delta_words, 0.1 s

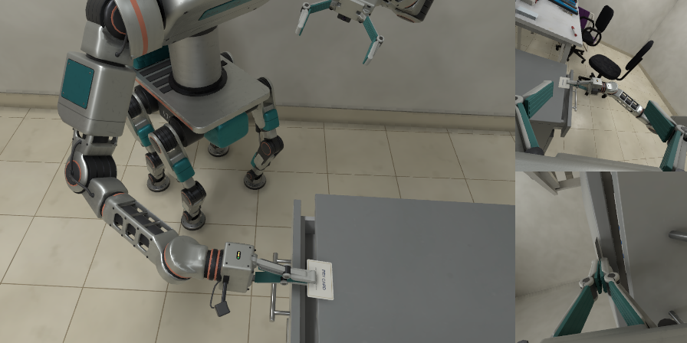R 103 800 442, 99 14 -7, -14 99 1, 0. L 158 485 807, -38 29 -88, -91 -28 30, 144. Camera 919, 0 73 68, 100 0 0

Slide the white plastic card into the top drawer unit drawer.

R right 0 open 1 L right 0
